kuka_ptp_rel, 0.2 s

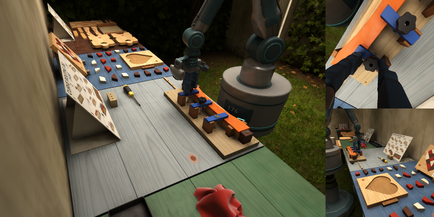R joints 35 17 137 -1 26 55, 323 -210 105, -1 -1 -100, 100 1 -1, 45. Torso joints 173. Base. Camera 1054 260 597, -62 -53 -58, -66 75 3

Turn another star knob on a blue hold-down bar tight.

PTP_REL {A1 -0.75, A2 -0.69, A3 1.24, A4 0.20, A5 -0.64, A6 -24.99}
